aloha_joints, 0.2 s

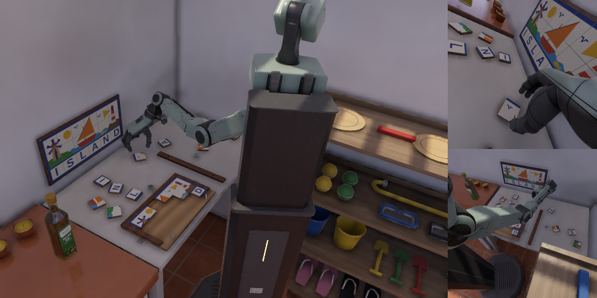R joints -42 43 54 34 -83 -69, 497 543 71, 0 0 -100, -37 93 0, 67, tips 19 13 149, 31 99 150, 8 99 150, -14 48 80. Torso joints 635. Base. Camera -954 224 1145, 81 -6 -59, -1 -100 8
[-0.739, 0.751, 0.937, 0.598, -1.450, -1.209, 0.58, 0.019, 0.013, 0.149, 0.031, 0.099, 0.150, 0.008, 0.099, 0.150, -0.014, 0.048, 0.080, 0.635, 0.000, 0.000, 0.000]

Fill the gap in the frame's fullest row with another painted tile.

[-0.738, 0.742, 0.934, 0.599, -1.441, -1.216, 0.58, 0.019, 0.013, 0.149, 0.031, 0.099, 0.150, 0.008, 0.099, 0.149, -0.014, 0.049, 0.079, 0.635, 0.000, 0.000, 0.000]
